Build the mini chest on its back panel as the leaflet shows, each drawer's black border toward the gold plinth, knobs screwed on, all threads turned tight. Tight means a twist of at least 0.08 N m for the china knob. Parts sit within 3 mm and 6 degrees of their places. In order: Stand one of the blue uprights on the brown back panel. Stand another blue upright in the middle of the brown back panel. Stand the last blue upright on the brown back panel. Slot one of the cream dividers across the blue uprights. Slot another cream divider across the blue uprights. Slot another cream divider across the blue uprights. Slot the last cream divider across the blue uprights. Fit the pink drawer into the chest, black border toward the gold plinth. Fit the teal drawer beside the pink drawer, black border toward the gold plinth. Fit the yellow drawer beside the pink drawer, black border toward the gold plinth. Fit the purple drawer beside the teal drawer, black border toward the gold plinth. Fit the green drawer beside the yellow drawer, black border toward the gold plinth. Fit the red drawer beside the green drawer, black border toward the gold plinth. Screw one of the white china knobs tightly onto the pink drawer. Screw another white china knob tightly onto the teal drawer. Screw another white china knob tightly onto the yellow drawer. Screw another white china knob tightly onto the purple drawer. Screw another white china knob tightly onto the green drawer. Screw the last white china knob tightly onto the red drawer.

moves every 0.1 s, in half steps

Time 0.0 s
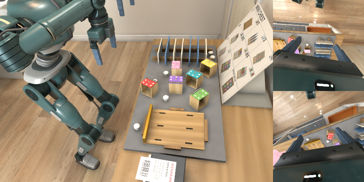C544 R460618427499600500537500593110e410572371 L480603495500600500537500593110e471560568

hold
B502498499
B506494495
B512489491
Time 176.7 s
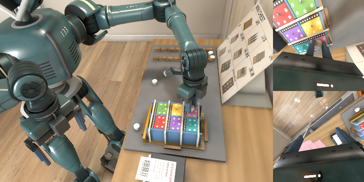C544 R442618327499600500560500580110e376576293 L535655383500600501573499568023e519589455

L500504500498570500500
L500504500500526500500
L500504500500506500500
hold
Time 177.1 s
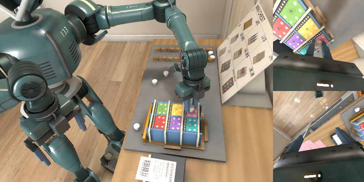C544 R442618327499600500560500580110e376576293 L535655383500600500591500542023e520589455

L500504500500500500510
L500504500500500500508
hold
hold
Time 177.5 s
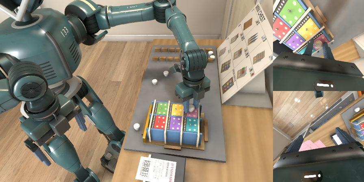C544 R442618327499600500560500580110e376576293 L535656383500600500591500542031e520590455

L500500500500492500500
L500500500500450500500e499490496
L500500500500406500500
L500498500500386500500
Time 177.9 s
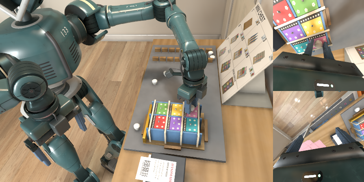C544 R442618327499600500560500580110e376576293 L535656383500600501561499579031e519588455

L500500500500384500500
L500500500500382500500
L500500500498382500500
L500500500498382500500e500490498
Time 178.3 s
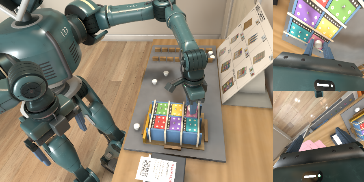C544 R442618327499600500560500580110e376576293 L535656383500600500477500597031e519588455

L500500500500382500500
L500500500500382500500
L500500500500382502500
L500500500500382502500
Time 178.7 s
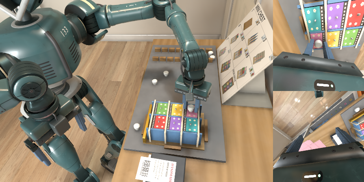C544 R442618327499600500560500580110e376575293 L535656383499600501410499544031e519587454

L500500500500382500500e498488500
L500500500500382500500
L500498500500382500500
L500500500500382500500
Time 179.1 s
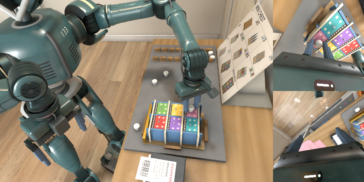C544 R442618327499600500560500580110e376576293 L535656383499600501410500457031e519585454

L500500500500382500500
L500500500500382500500
L500500500500382500500
L500500500500382500500e498486498
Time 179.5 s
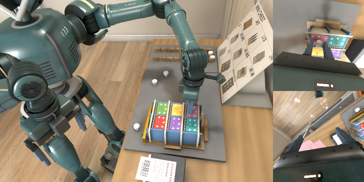C544 R442618327499600500560500580110e376576293 L535656383499600500476500403031e519584454

L500500500500382500500
L500498498500382500500
L500500500500382500500
L500500500500382500500
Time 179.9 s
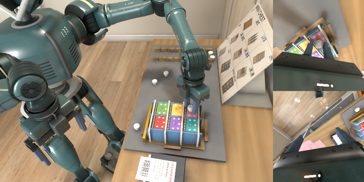C544 R442618327499600500560500580110e376576293 L535656383500600500551500414031e519582453

L500500500500392502485
L500500500500432500500
L500500500500474500500
hold
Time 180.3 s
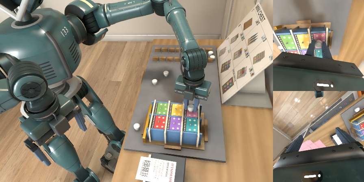C544 R442618327499600500560500580110e376576293 L535656383500600500588500452024e518581453

L500500500500510500500
L500500500500550500500e500500500
L500500500500594500490
L500500500500614500500
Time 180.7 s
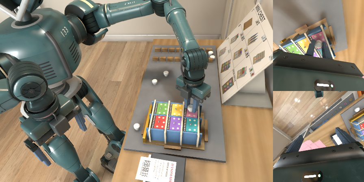C544 R442618327499600500560500580110e376575293 L535656383500600500556500417023e519582453

L500500500500618500500
L500500500500618500500e500504502
L498500500500618500500
L498500500500618500500
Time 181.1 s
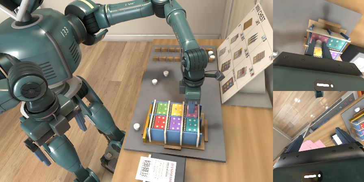C544 R442618327499600500560500580110e376576293 L535656383499600501471500404023e519583453

L500500500500618500500
L500500500500618500500
L500500500500618500500e500502502
L500500500500618500500
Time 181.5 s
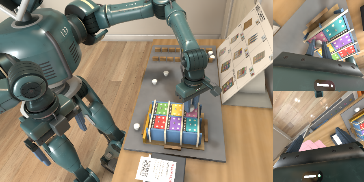C544 R442618327499600500560500580110e376575293 L535656383499600501407500462023e519585454

L500500500500618500500
L500502500500618500500
L500500500500618500500
L500500500500618500500e500500500
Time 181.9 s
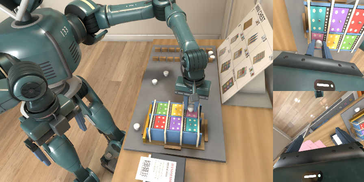C544 R442618327499600500560500580110e376575293 L535656383500600501412499548023e519587454

L500502500500618500500
L500502500500618500500
L500500500500618500500
L500500500500618500500
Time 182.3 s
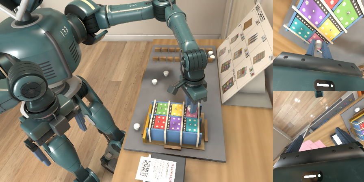C544 R442618327499600500560500580110e376575293 L535656383500600501482499598023e519588454

L500502500500620500500
L500502500500618500500e500500500
L500502500500618500500
L500502500500618500500
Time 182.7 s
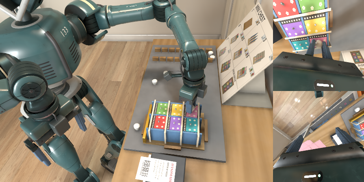C544 R442618327499600500560500580110e376576293 L535656383500600501557499582023e519588455

L500502500500610500510
L500502500500570500508
hold
L500498500
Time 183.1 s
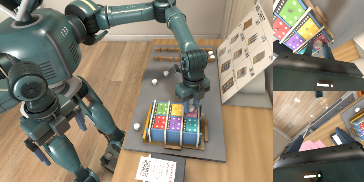C544 R442618327499600500560500580110e376575293 L535656383500600500591500542031e520590455

L500498500500492500500
L500498500500450500500
L500500500500406500500e499490496
L500500500500386500500
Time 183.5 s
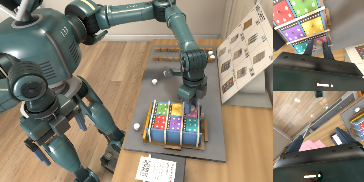C544 R442618327499600500560500580110e376575293 L535656383500600501562499579031e519589455

L500500500500382500500
L500500500500382500500
L500500500500382500500
L500500500498382500500
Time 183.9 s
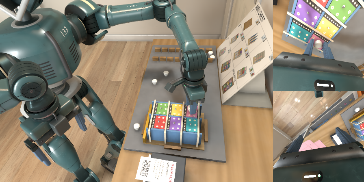C544 R442618327499600500560500580110e376575293 L535656383500600501477499597031e519588454

L500500500498382500500e500492498
L500500500500382500500
L500500500500382500500
L500500500500382502500
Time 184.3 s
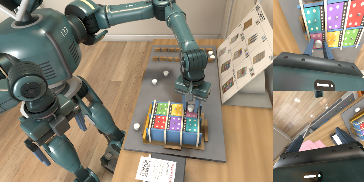C544 R442618327499600500560500580110e376576293 L535656383500600501410500544031e519587454

L500500500500382502500e499494496
L500500500500382500500
L500500500500382498500
L500500500500382500500
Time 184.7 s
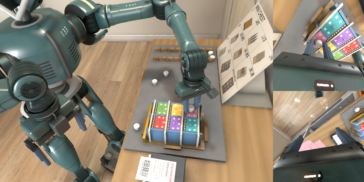C544 R442618327499600500560500580110e376575293 L535656383500600501409500458031e519586454

L500500500500382500500e498486498
L500500500500382500500
L500498500500382500500
L500500500500382500500
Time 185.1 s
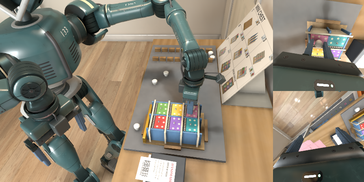C544 R442618327499600500560500580110e376575293 L535656383500600501476500403031e519584454

L500500500500382500500
L500500500500382500500
L500500500500382500500
L500500500500382500500e498486496
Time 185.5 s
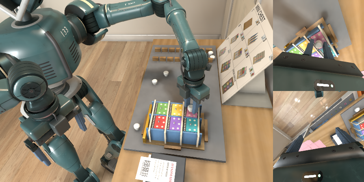C544 R442618327499600500560500580110e376575293 L535656383500600500561500420031e519583453

L500500500500390500485
L500500500498432500500
L500502500500476500500
hold
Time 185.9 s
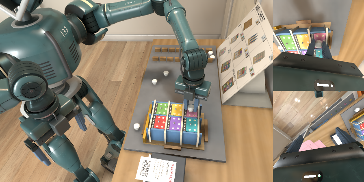C544 R442618327499600500560500580110e376575293 L535656383500600500588500452024e518581453

L500500500
hold
L500500500500500500490
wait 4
L500500500500550500500
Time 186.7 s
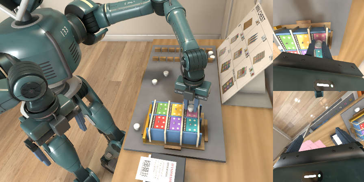C544 R442618327499600500560500580110e376575293 L535656383500600500585500448024e518581453

L500500500500600500500
L500502500500616500500
L500500500500618500500
L500500500500618500500e500504502
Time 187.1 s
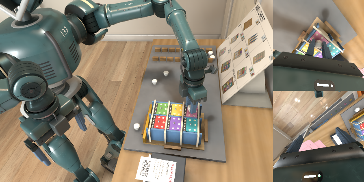C544 R442618327499600500560500580110e376575293 L535656383499600500515500401024e519584454

L500502500500618500500
L500502500500618500500
L500502500500618500500
L500502500500618500500
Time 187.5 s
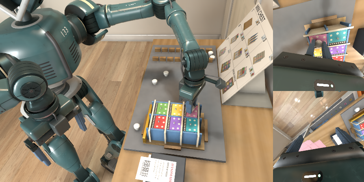C544 R442618327499600500560500580110e376576293 L535656383499600501433500426024e519585454

L500502500500618500500e500504502
L500502500500618500500
L500502500500618498500
L500502500500618500500
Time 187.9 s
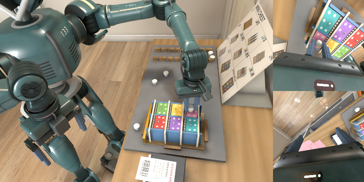C544 R442618327499600500560500580110e376575293 L535656383500600501400500506024e519586454

L500502500500618500500e500504502
L500502500500618500500
L500502500500618500500
L500502500498618500500
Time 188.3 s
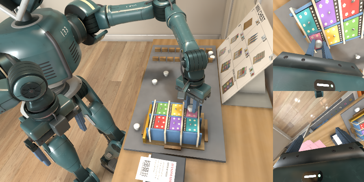C544 R442618327499600500560500580110e376575293 L535656383500600501442499581024e519588454

L500502500498618500500e501502504
L500502500500618500500
L500502500500618500500
L500502500500618500500
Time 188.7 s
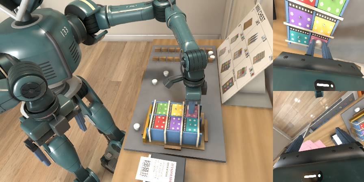C544 R442618327499600500560500580110e376576293 L535656383500600501526499596024e519588454

L498502500500618500500e500498500
L498502500500618500500
L498502500500610500510
L500502500500570500508
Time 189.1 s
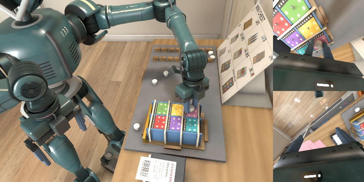C544 R442618327499600500560500580110e376575293 L534657383500600500589500547033e519589455

hold
L500498500500504500500
L500500500500492500500
L500500500500450500500
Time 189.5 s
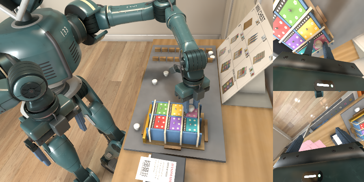C544 R442618327499600500560500580110e376575293 L535656383500600500590500544031e520589455

L500500500500406500500
L500500500500386500500
L500500500500382500500e499494496
L500500500498382500500
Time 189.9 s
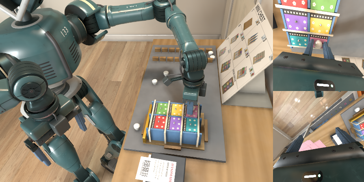C544 R442618327499600500560500580110e376576293 L535657383500600501532499595032e519589454

L500498500498382500500
L500500500500382502500
L500500500500382502500e499490494
L500500500500382500500
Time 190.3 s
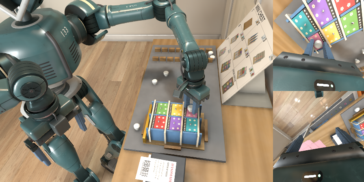C544 R442618327499600500560500580110e376575293 L535656383500600501438499578032e519588454

L500498500500382500500
L500502500500382500500
L500502500500382500500
L500500500500382500500
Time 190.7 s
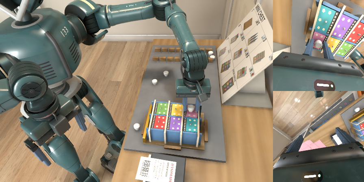C544 R442618327499600500560500580110e376575293 L535657383499600501400499501032e519587454

L500498500500382500500e498486500
L500500500500382500500
L500500498500382500500
L500500500500382500500
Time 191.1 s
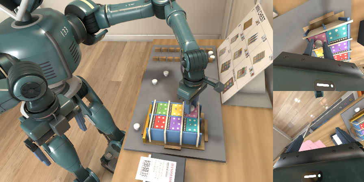C544 R442618327499600500560500580110e376575293 L535656383499600501437500423032e519585454

L500500500500382500500
L500500500500382500500
L500500500500382500500e498488498
L500500500500382500500
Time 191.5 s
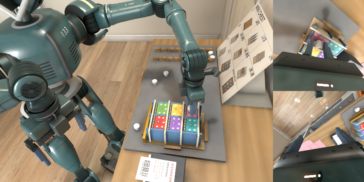C544 R442618327499600500560500580110e376576293 L535656383500600500520500402032e519583454

L500500500500382500500
L500500500500382500500
L500500500500390500485
L500498500500432500500
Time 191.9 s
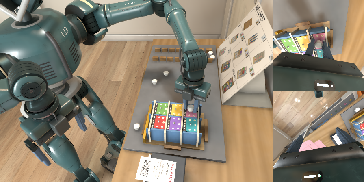C544 R442618327499600500560500580110e376576293 L535656383500600500585500448025e519582453

L500498500500476500500
L500500500
L500500500500508500500
L500500500500550500500
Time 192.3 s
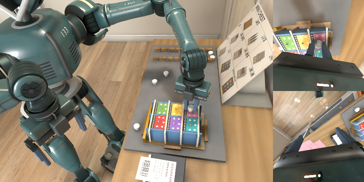C544 R442618327499600500560500580110e376576293 L535656383500600500587500450024e519582453

L500500500500594500490e500500502
L500502500500614500500
L500500500500618500500
L500500500500618500500
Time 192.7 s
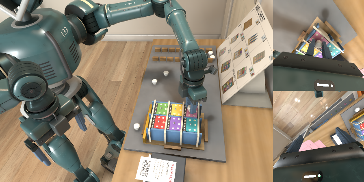C544 R442618327499600500560500580110e376575293 L535656383500600500515500401023e519583453

L500500500500618500500
L500500500500618500500
L500500500500618500500e500502500
L500500500500618500500
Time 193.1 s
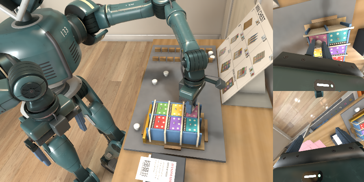C544 R442618327499600500560500580110e376576293 L535657383499600500433500426023e519585454

L500500500500620500500
L500500500500618500500
L500500500500618500500
L500500500500618500500
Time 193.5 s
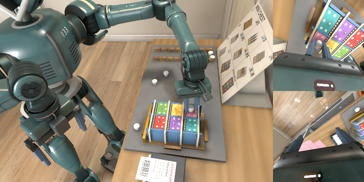C544 R442618327499600500560500580110e376576293 L535657383499600501400499495023e519587454

L500500500500618500500e500500500
L500500500500618500500
L500500500500618498500
L500500500500618500500
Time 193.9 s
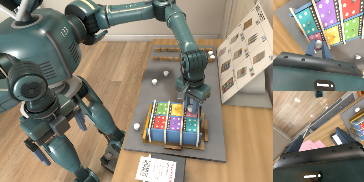C544 R442618327499600500560500580110e376575293 L535657383500600501442499581023e519588454

L500500500500618500500
L500500500500618500500e500502502
L500500500500618500500
L500500500500618500500
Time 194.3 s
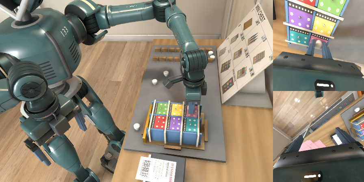C544 R442618327499600500560500580110e376575293 L535657383500600501526499596023e519589454

L500502500500618500500
L500500500500618500500e500500500
L500500500500610500510
L500500500500570500508
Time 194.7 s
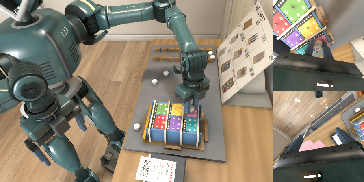C544 R442618327499600500560500580110e376576293 L535657383500600500588500547033e520589455

hold
L500500500500504500500
hold
hold
L500500500500450500500
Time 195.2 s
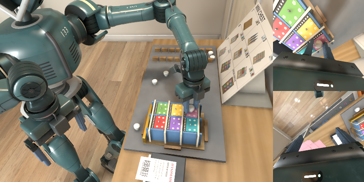C544 R442618327499600500560500580110e376576293 L535657383500600500591500542031e520590455

L500500500500400500500
L500500500500384500500e499490496
L500500500500382500500
L500500500500382500500
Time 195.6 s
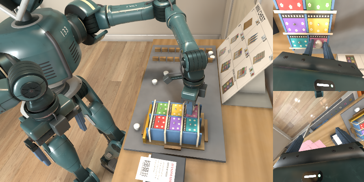C544 R442618327499600500560500580110e376575293 L535657383500600501532499595031e519588454

L500502500500382500500
L500500500498382500500
L500500500498382500500
L500500500500382500500e499494496
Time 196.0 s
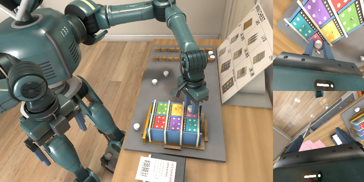C544 R442618327499600500560500580110e376575293 L535657383500600500447500585031e519588454

L500500500500382502500
L500498500500382500500
L500500500500382500500e498490502
L500500500500382500500
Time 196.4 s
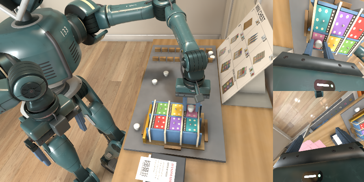C544 R442618327499600500560500580110e376575293 L535657383500600501401500512031e519587454

L500500500500382500500
L500500500500382500500
L500500500500382500500
L500500500500382500500e498488500
